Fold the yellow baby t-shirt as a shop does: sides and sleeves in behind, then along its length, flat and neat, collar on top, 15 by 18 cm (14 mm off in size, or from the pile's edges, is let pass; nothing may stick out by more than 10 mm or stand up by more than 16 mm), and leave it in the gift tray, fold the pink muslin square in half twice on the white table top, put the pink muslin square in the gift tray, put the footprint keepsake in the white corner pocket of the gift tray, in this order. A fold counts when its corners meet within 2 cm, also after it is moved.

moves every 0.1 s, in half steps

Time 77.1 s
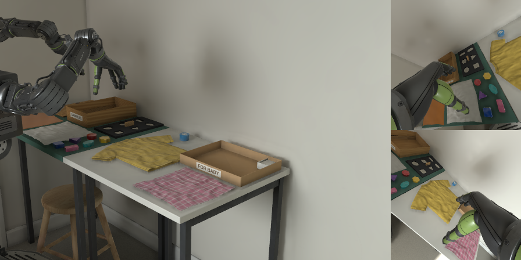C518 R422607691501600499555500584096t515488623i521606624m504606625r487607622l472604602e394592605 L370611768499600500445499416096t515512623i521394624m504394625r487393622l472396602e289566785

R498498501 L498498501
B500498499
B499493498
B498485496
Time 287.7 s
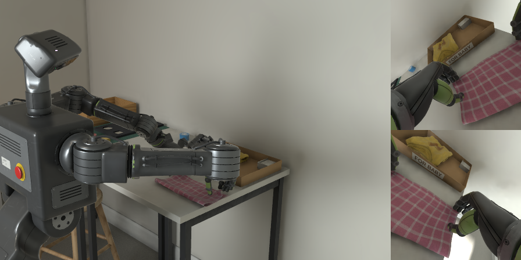C518 R523680636500600507570495571039t515520624i521574625m504574625r487574621l473576609e520616541 L485680674507600499426505433038t515480624i521427626m504427625r487426622l472425609e391615680

R497496499503500498500 Le500494500
hold
Rm500500501 L497500499500500500500
R499498498 L499498498
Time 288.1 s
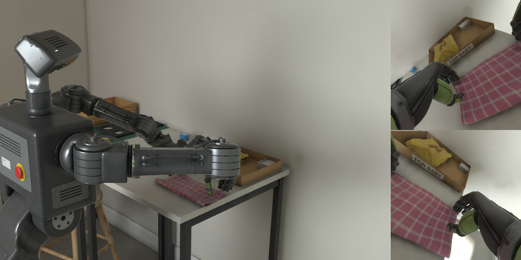C518 R523680636501600509570493571039t515520624i521574625m504574626r487574621l473576609e520615541 L485680674509600501426507433038t515480625i521427626m504427625r487426622l472424609e391614680

hold
R500496500 L501498502
R504496502 L503498505
R506496506 L504496507
R504496507 L506494506
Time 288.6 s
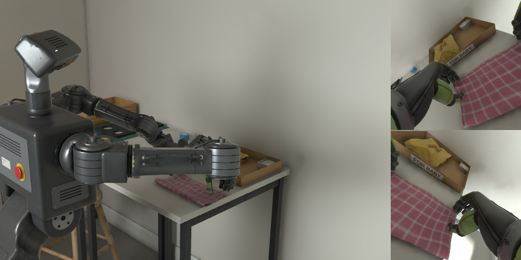C518 R524679637501600509570493571039t515520624i521574625m504574626r487574621l473576609e520615541 L486680675508600501426507433038t515480625i521427626m504427625r487426622l472424609e392614680

R504494507 L506492506
R504492507 L506492506
R504490507 L504490507
R504486507 L504486507
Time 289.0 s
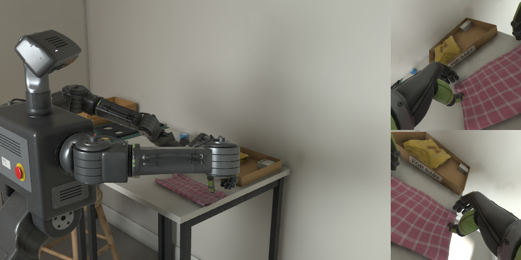C518 R525678638501600509570493571039t515520624i521574625m504574626r487574621l473576609e520615543 L488678677509600501426507433038t515480625i521427626m504427625r487426622l472424609e392613680

R506480506 L503480508
R506474506 L501476506
R504472507 L500474507
R503472505500496500500 L497472507500504500500
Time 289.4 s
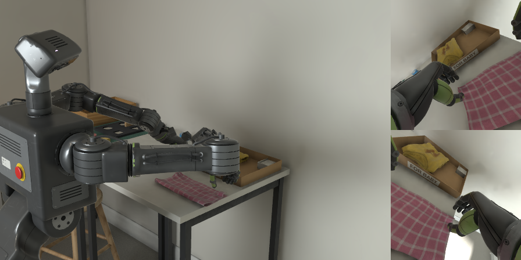C518 R527674640501600509570493571039t515520624i521574625m504574626r487574621l473576609e520613543 L489674678509600501426507433038t515480625i521427626m504427625r487426622l472424609e392611680

R503472505500486500500 L494472506500512500500
R503472505498478501500 L491474505499520503500e484482505
R500474507498474501500 L488474507499524503500e478482506
R498476508498474501500 L487474510499524503500e480482505
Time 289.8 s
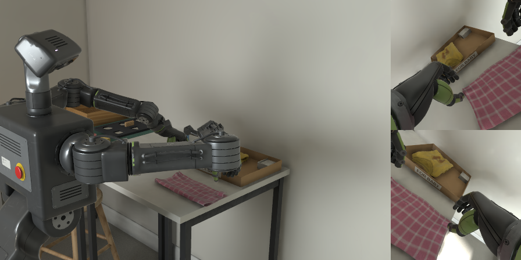C518 R527668641499600507559495580039t515520624i521574625m504574626r487574621l473576609e520610542 L487668680507600499418506443038t515480625i521427626m504427625r487426622l472424609e388608681

R496476509498474501500 L483478511499524503500e480486505
R495474510499474503500 L482476513499524503500e474494507
R493476511499474503500 L480478513499522503500e474498507
R495478510498476501500 L480478513499522503500e477492505
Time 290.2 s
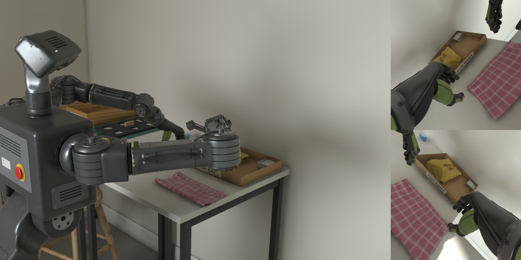C518 R527664644496600505543497590039t515520624i521574625m504574626r487574621l473576609e520608543 L484664682505600498409503459038t515480625i521427626m504427625r487426622l472424609e383606683

R492480510498478501500 L478478514499520503500
R492480510498478501500 L477480512499520503500
R492480510498480501500 L476480510501518502500
R491482508498482501500 L476482510501516502500
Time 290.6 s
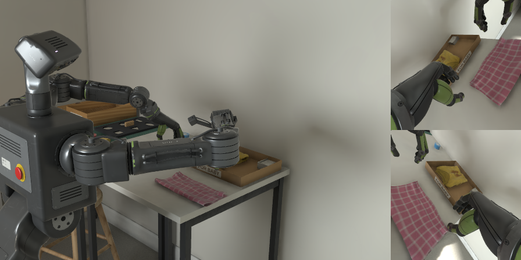C518 R525660646494600503527499596039t515520624i521574625m504574626r487574621l473576609e519608545 L479660685503600497404502473038t515480625i521427626m504427625r487426622l472424609e378604684

R491484508498482501500 L476484510499516503500
R493486507501484502500 L479486508499514503500
R495492503 L486492504500508500500
R497498499500498500500
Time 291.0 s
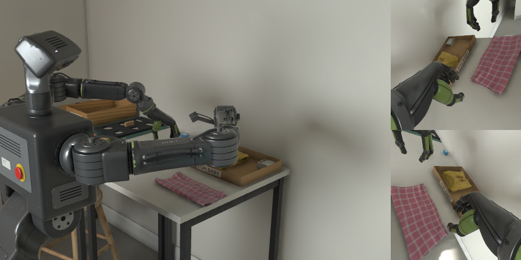C518 R524657648493600502517499599039t515520624i521574625m504574626r487574621l473576609e519609547 L475657687501600497402501482038t515480625i521427626m504427625r487426622l472424609e374605684

hold
hold
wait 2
R500498496
hold
